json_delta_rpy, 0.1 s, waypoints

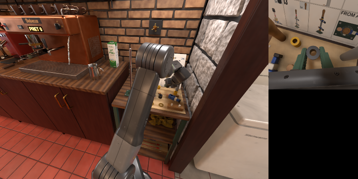R 501 -515 61, 64 -11 -76, -17 -98 0, 29. Base. Camera -86 -30 530, 77 -25 -59, -31 -95 0

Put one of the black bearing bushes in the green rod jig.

{"arm": {"position": {"x": 9.0, "y": 41.4, "z": 64.9}, "rotation": {"roll": 0.1, "pitch": 0.4, "yaw": 0.0}, "grip": 0.00}, "base": {"forward": 0.2, "left": -0.1, "turn_left": 0.0}}
